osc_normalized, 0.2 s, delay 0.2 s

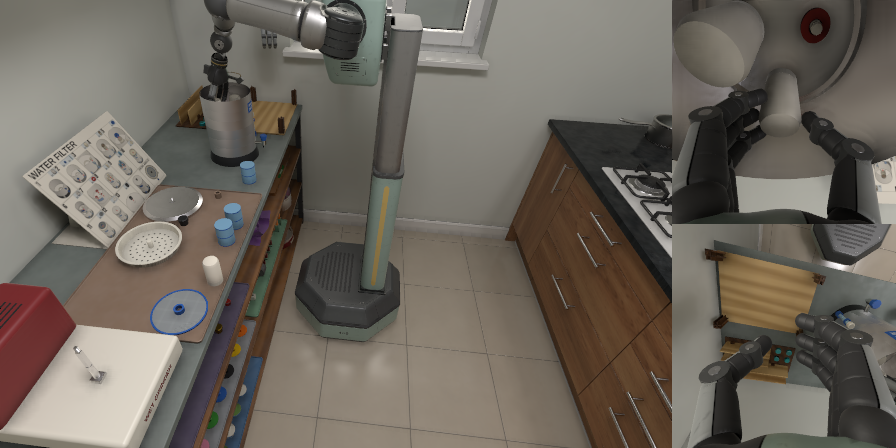R 438 -404 1221, 0 -1 -100, -28 96 -1, 25, tips 0 -23 145, 23 21 147, 0 21 146, -23 20 146. L 590 -85 1080, 26 2 -96, 0 100 2, 45, tips 0 28 145, 23 -26 147, 0 -34 147, -23 -26 147. Base. Camera -24 1314 1723, 6 -75 -66, -99 -11 3

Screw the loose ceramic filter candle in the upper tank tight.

[0.000, 0.000, 0.000, 0.000, 0.000, 0.000, 0.60, 0.000, 0.000, 0.000, 0.000, 0.000, 0.000, 0.000, 0.000, 0.000, 0.000, 0.000, 0.000, 0.000, 0.000, 0.000, 0.000, 0.000, 0.000, 0.60, 0.000, -0.106, -0.040, 0.000, 0.059, -0.013, 0.000, 0.059, -0.015, 0.000, 0.054, -0.013, 0.000, 0.000, 0.000]
